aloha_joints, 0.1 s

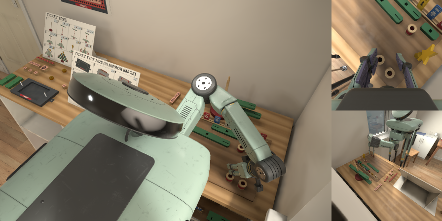R joints 0 114 86 128 74 110 7, 461 -253 96, 39 36 -85, 72 -70 3, 49. Torso joints 576. Base. Camera -133 -242 986, 60 33 -73, 48 -88 0
[0.005, 1.985, 1.495, 2.235, 1.297, 1.924, 0.124, 0.41, 0.576, 0.000, 0.000, 0.000]

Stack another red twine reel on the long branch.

[0.126, 1.997, 1.524, 2.269, 1.255, 1.932, 0.063, 0.41, 0.576, 0.000, 0.000, 0.000]
